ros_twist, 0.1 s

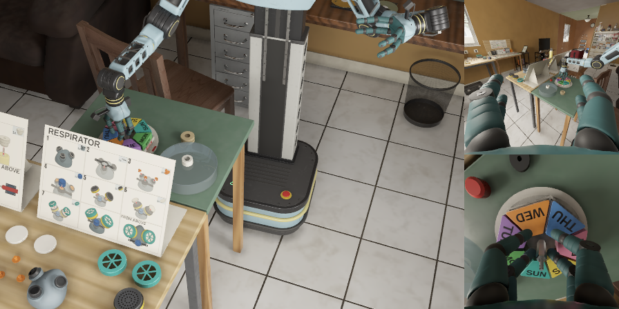R 513 -404 68, 0 -1 -100, -54 -84 0, 27, tips 19 -21 131, 19 21 131, -19 16 133, -19 -17 133. L 290 350 441, 58 -81 -7, -81 -58 -2, 112, tips 19 66 131, 19 -66 131, -19 -66 131, -19 66 131. Base. Camera 1819 371 1451, -67 -20 -71, -28 96 0

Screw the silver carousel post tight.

right_twist: {linear: {x: 0.003, y: 0.043, z: 0.008}, angular: {x: 0.01, y: 0.01, z: 2.15}}
right_gripper: {position: 0.025}
right_thumb: {thumb_x: 0.000, thumb_y: 0.000, thumb_z: 0.000}
right_index: {index_x: 0.000, index_y: 0.000, index_z: 0.000}
right_middle: {middle_x: 0.000, middle_y: 0.017, middle_z: -0.009}
right_ring: {ring_x: 0.000, ring_y: -0.009, ring_z: -0.009}
left_twist: {linear: {x: 0.000, y: 0.000, z: 0.000}, angular: {x: 0.00, y: 0.00, z: 0.00}}
left_gripper: {position: 0.112}
left_thumb: {thumb_x: 0.000, thumb_y: 0.000, thumb_z: 0.000}
left_index: {index_x: 0.000, index_y: 0.000, index_z: 0.000}
left_middle: {middle_x: 0.000, middle_y: 0.000, middle_z: 0.000}
left_ring: {ring_x: 0.000, ring_y: 0.000, ring_z: 0.000}
cmd_vel: {linear: {x: 0.000, y: 0.000}, angular: {z: 0.00}}
